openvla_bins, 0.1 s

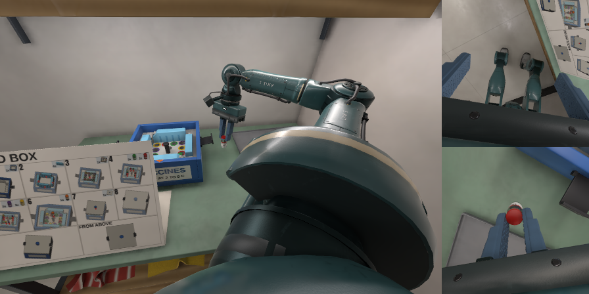R 15 -40 600, -12 87 49, -74 -40 54, 19. L -430 63 114, 0 79 61, 51 -53 68, 110. Base. Head -59 38. Camera 1309, 0 -79 -61

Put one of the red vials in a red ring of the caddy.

109 126 126 128 127 128 26 128 128 128 128 128 128 255 128 128 128 128 128
